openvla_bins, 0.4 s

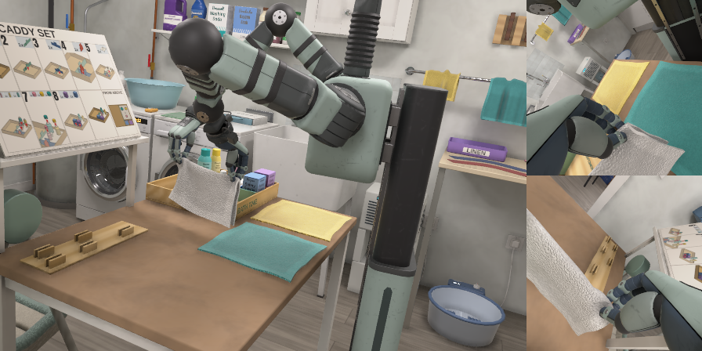R -228 -46 1270, -13 96 26, -64 12 -76, 0, tips 15 36 103, 20 49 105, 4 48 105, -9 36 47. L -73 7 1151, -12 96 25, -65 11 -76, 0, tips 12 -37 102, 19 -49 105, 3 -48 104, -10 -44 103. Base. Camera 480, 12 -96 -25

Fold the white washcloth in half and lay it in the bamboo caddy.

128 128 130 127 128 128 0 128 128 128 128 128 128 128 128 128 128 128 128 128 127 130 128 128 128 0 128 128 128 128 128 128 128 128 128 128 128 128 128 128 128
